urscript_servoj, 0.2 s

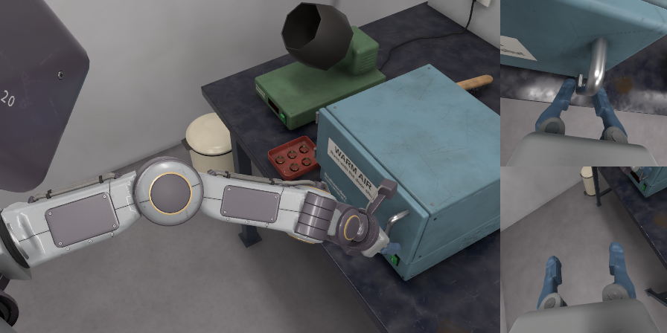R joints 146 50 38 116 17 -43 96, 365 -120 366, 1 72 -69, 99 -10 -8, 72. L joints 95 6 42 44 31 -2 148, 647 174 170, 66 3 -75, 4 -100 0, 25. Torso joints 610. Base. Camera 283 -186 916, 21 63 -75, 93 -37 -6
servoj([2.5566, 0.8659, 0.6572, 2.0239, 0.2997, -0.7488, 1.6668]) # right
rq_move(0) # right
servoj([1.6509, 0.0996, 0.7276, 0.7685, 0.5338, -0.0283, 2.5918]) # left
rq_move(168) # left
set_torso([0.610])
set_base([0.000, 0.000, 0.0000])

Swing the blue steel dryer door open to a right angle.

servoj([2.5579, 0.8668, 0.6561, 2.0233, 0.3009, -0.7505, 1.6654]) # right
servoj([1.6501, 0.0990, 0.7282, 0.7694, 0.5340, -0.0265, 2.5926]) # left
rq_move(255) # left
set_base([0.000, 0.000, 0.0002])
